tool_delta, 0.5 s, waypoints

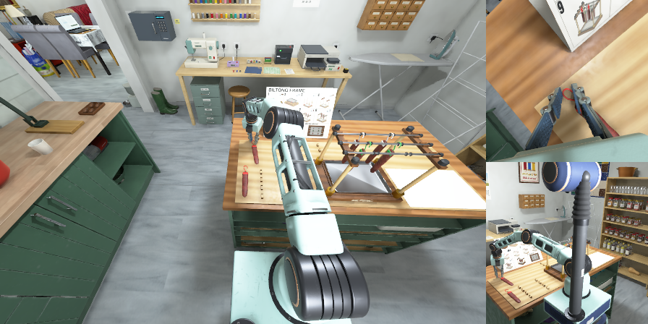R 67 683 761, 11 97 21, 89 0 -46, 25. Base. Camera 718, 0 76 65, 100 0 0

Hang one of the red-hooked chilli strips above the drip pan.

R473501374500483500498 B500500500
